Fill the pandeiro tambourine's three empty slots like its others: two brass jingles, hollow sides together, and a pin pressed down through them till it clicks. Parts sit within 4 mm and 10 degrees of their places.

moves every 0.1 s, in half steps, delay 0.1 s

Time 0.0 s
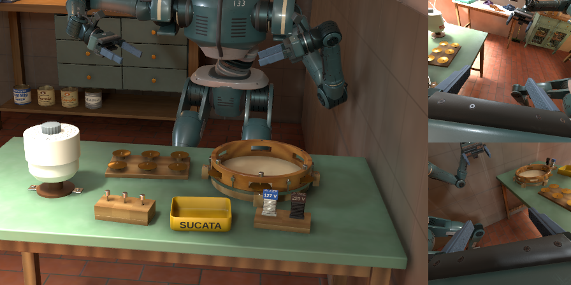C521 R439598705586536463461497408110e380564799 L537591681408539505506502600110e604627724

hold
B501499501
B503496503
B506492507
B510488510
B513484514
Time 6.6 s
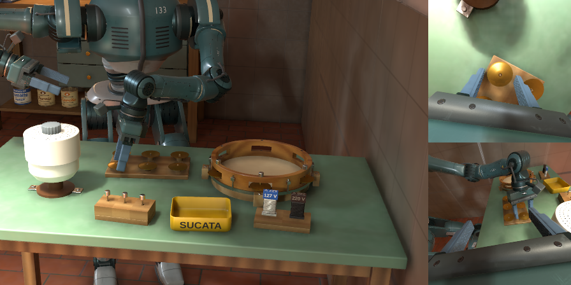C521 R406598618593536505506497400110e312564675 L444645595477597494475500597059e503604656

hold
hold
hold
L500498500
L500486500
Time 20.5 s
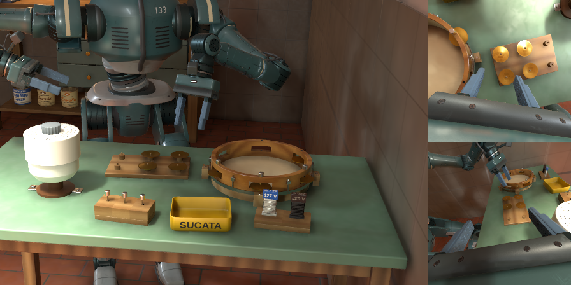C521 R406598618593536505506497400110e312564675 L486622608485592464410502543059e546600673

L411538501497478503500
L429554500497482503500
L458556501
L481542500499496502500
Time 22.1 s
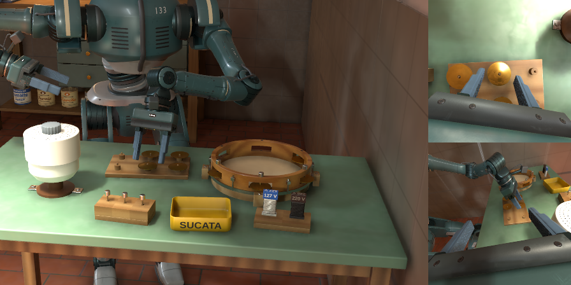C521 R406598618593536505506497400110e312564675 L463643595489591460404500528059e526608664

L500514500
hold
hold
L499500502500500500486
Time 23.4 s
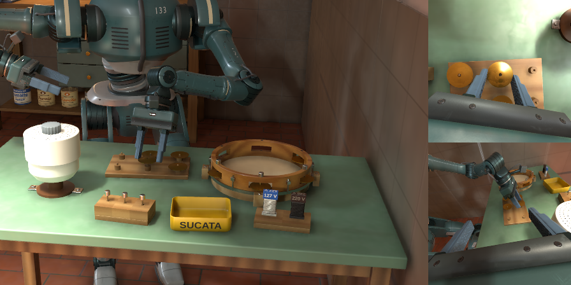C521 R406598618593536505506497400110e312564675 L463641598488591459404500527048e527608665

L503494570
L501502555
L501502536
L501502517
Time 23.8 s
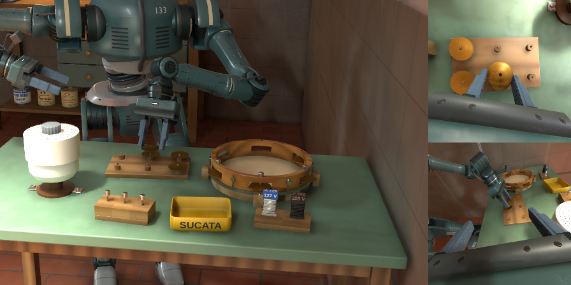C521 R406597618593536505506497400110e312564675 L463638611488590459404500527048e532610669

hold
L500500500
hold
L498500499
L498510499
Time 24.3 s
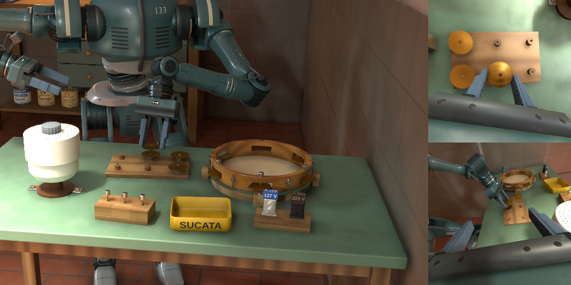C521 R406598618593536505506497400110e312564675 L463639613488591459404500527048e533611670

L497522501
L499524502
L498518499
L498512499
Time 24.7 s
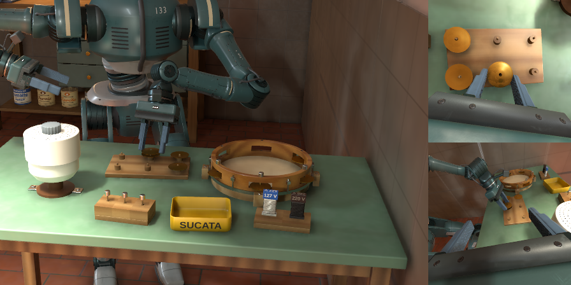C521 R406598618593536505506497400110e312564675 L463642614488591459404500528048e532612671

L500504500500500500506
hold
hold
hold
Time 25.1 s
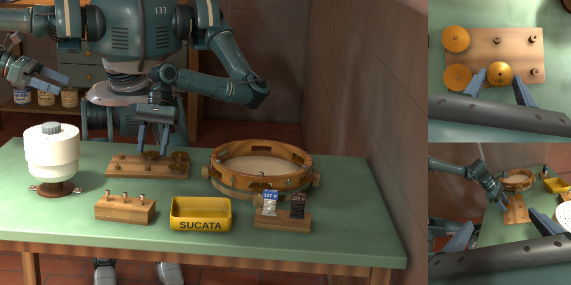C521 R406598618593536505506497400110e312564675 L463643613488591459404500528054e532613671

L500502500
L501506504
L503510509
L502508507
L501502503
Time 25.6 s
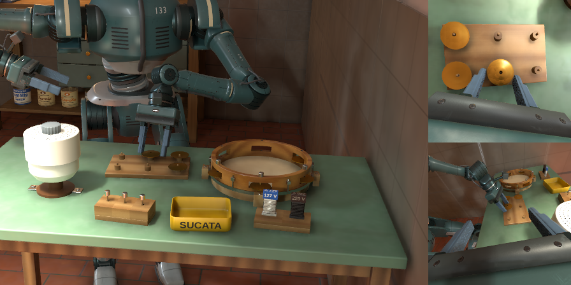C521 R406598618593536505506497400110e312564675 L463645615488591459404500528054e533613672

hold
L500500500500500500491
hold
hold
hold
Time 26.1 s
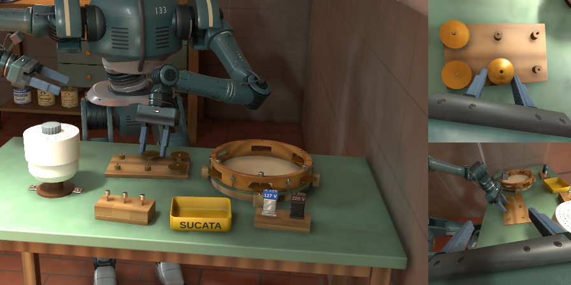C521 R406598618593536505506497400110e312564675 L463645615488591459404500528048e533614672

L500496500
L500480500
L505462504
L524446516500498500500
L548444532500496500500
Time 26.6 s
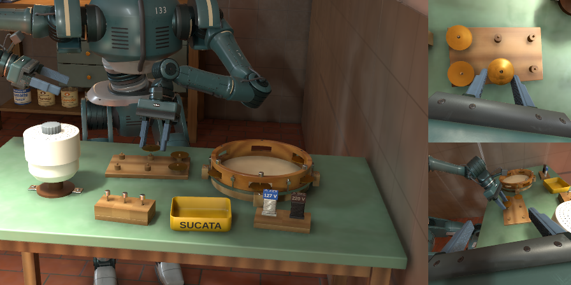C521 R406598618593536505506497400110e312564675 L464640615488591459404500527048e533612671

L574460545500494500500
L591482550501492498500
L602492549501492498500
L607494547502492501500
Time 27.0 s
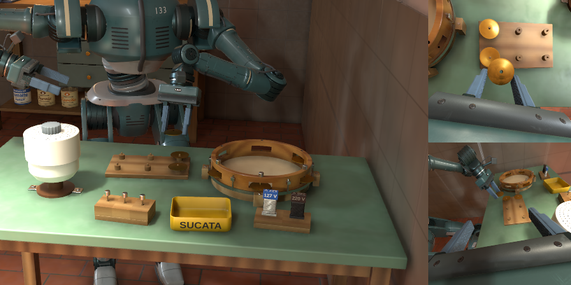C521 R406598618593536505506497400110e312564675 L480632625491590458403500523048e545609678

L607494539502492501500
L608494530500492500500
L611492521501492498500
L613492513501492498500
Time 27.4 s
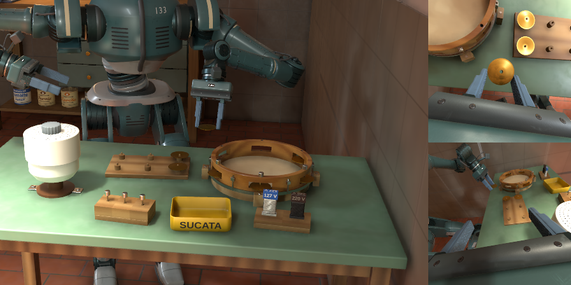C521 R406598618593536505506497400110e312564675 L503630633492591458401500517048e562603698

L614492505500492500500
L611494500500492500500
L607498492500492500500
L598504489500494500500
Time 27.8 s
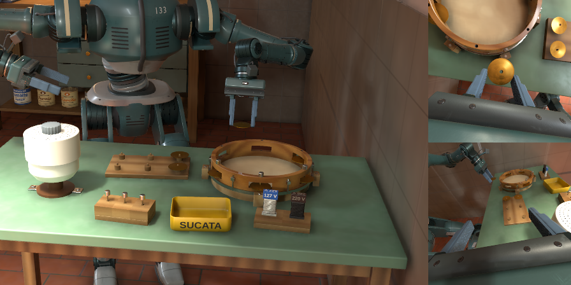C521 R406597618593536505506497400110e312564675 L527629635495591458401500511048e571593717

L566518492500496500500
L528528497
L507522498
L503510499
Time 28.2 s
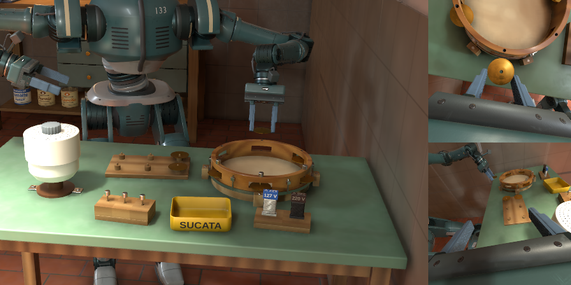C521 R406598618593536505506497400110e312564675 L539633633496591458400500509048e572589724

L500502500
hold
L500502500
L500514500
L498528499
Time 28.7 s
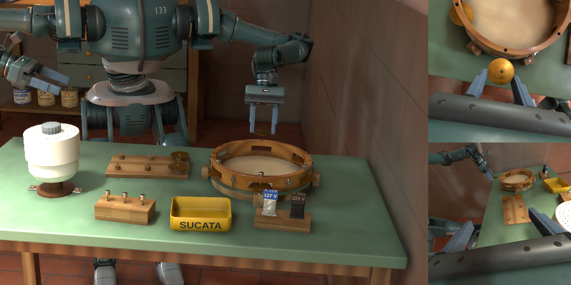C521 R406598618593536505506497400110e312564675 L539633633496591458400500509048e572589724

L498536493
L498536487
L497524476500502500500
L497508470
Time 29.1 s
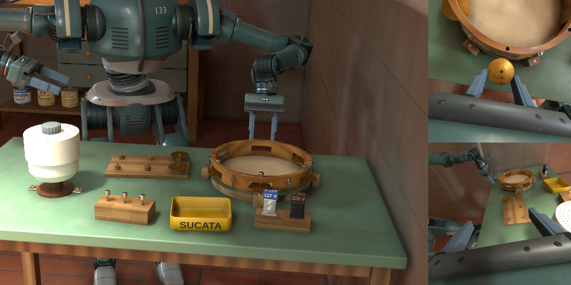C521 R406598618593536505506497400110e312564675 L539640632496591458400500509048e572592723

L495500469
L496498473
L497498478
L499498483
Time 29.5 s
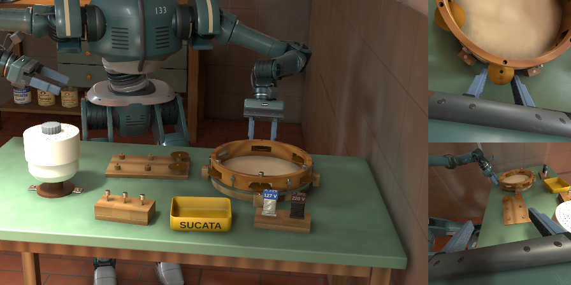C521 R406598618593536505506497400110e312564675 L538641626496591458400500510048e570596717

L499500489
hold
hold
hold
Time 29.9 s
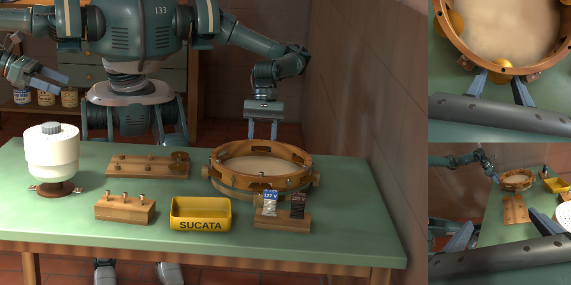C521 R406598618593536505506497400110e312564675 L538641623496591458400500510048e569597715

L500504500
L501506498
hold
L500502500500500500510
L500502500500500500508
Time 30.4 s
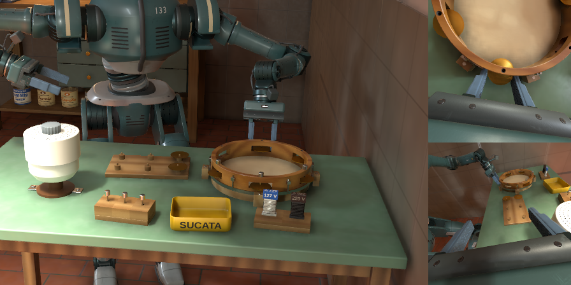C521 R406597618593536505506497400110e312564675 L538642623496591458400500510048e569597715

hold
hold
L499502502
L501502511
L502502520
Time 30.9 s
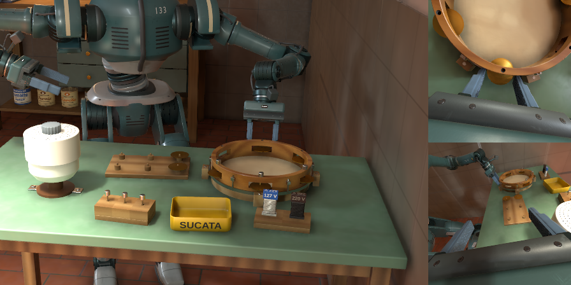C521 R406598618593536505506497400110e312564675 L538642623496591458400500510056e569597715

L502500520
L501500517
hold
L501500504
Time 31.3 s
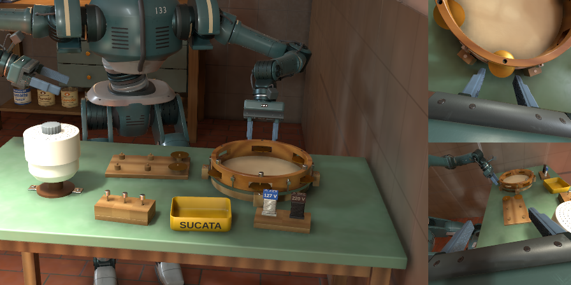C521 R406598618593536505506497400110e312564675 L538642627496591458400500510056e570596719

hold
L500500500500500500478
hold
hold
hold
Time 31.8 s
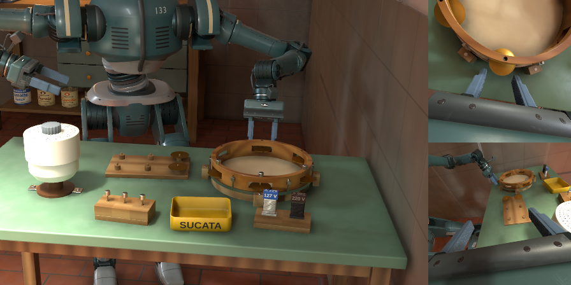C521 R406598618593536505506497400110e312564675 L538642628496591458400500510046e570595719

hold
hold
L501500498
L500500494
L498500493
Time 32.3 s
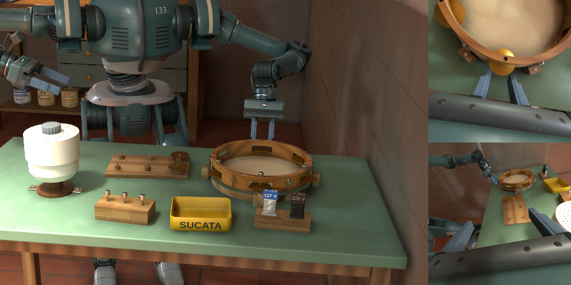C521 R406598618593536505506497400110e312564675 L539642627496591458400500510034e570595719

L499500496
hold
hold
hold
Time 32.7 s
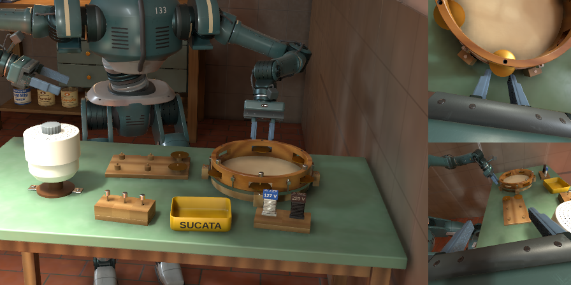C521 R406598618593536505506497400110e312564675 L538642626496591458400500510034e570596718

L501488511
L503472522500498500521
L510450526500494500500
L520436523500488500500
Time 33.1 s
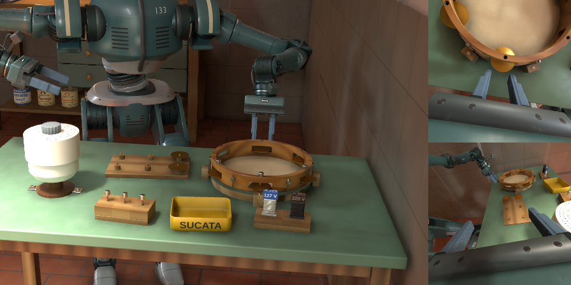C521 R406597618593536505506497400110e312564675 L539638629496591458400500509034e571594720

L534444524498476499500
L546466525498468499500
L550482527500464500500
L552486527498464499500
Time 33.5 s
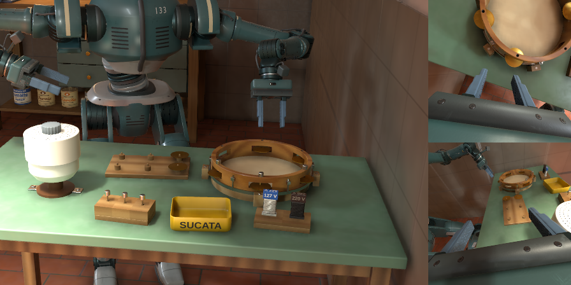C521 R406598618593536505506497400110e312564675 L547628635505590457401500490054e573587726

L550490527498464499500
L550490527498464499500
L550490527498464499500
L550490527498464499500
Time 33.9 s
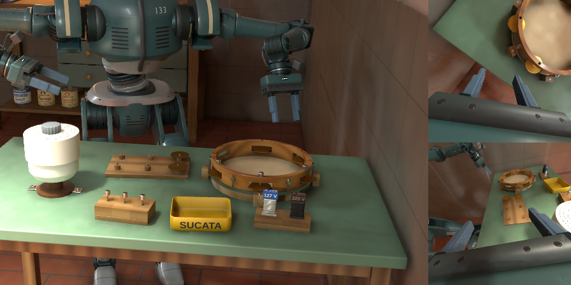C521 R406598618593536505506497400110e312564675 L558626641517589458407500464055e574580733

L550490527500464500500
L552490529500464500500
L548490528498466499500
L543492524499468497500
